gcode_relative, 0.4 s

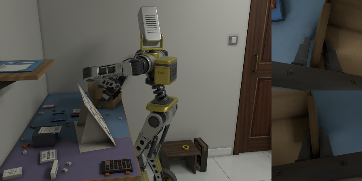R 462 -107 29, 58 14 -81, 32 -94 7, 11. L 405 114 24, 53 18 -83, 27 -96 -4, 27. Base. Camera -650 1593 685, 43 -85 -29, -89 -45 -1

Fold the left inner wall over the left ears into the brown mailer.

T1 G91 G1 X0.0 Y0.0 Z0.0 A0.0 B0.0 C0.0 S9.2
T2 G91 G1 X0.3 Y-0.3 Z13.6 A0.0 B0.0 C0.0 S32.4
